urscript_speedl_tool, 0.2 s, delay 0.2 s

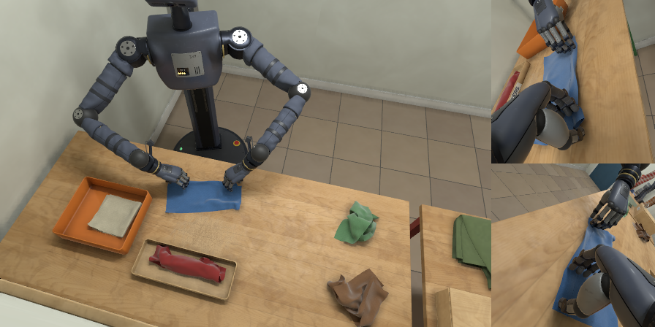R -317 1201 666, 3 100 -5, 100 -3 1, 52, tips 15 13 125, 21 80 125, 4 80 125, -12 81 122, -28 83 109. L -63 1201 660, -2 100 -6, 96 3 27, 28, tips 15 -26 124, 21 -68 125, 4 -68 125, -12 -69 122, -28 -71 109. Base. Camera 1219, -1 85 53, 100 1 0

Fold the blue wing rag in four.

speedl(in_tool([-0.001, 0.000, 0.002, 0.00, 0.00, 0.00]), a=5) # right
rq_move(117) # right
set_thumb([0.000, 0.000, 0.000]) # right
set_index([0.000, 0.000, 0.000]) # right
set_middle([0.000, 0.000, 0.000]) # right
set_ring([0.000, 0.000, 0.000]) # right
set_little([0.000, 0.000, 0.000]) # right
speedl(in_tool([0.000, 0.000, 0.010, 0.00, 0.00, 0.00]), a=5) # left
rq_move(181) # left
set_thumb([0.000, 0.000, 0.000]) # left
set_index([0.000, 0.000, 0.000]) # left
set_middle([0.000, 0.000, 0.000]) # left
set_ring([0.000, 0.000, 0.000]) # left
set_little([0.000, 0.000, 0.000]) # left
set_base([0.000, 0.000, 0.00])
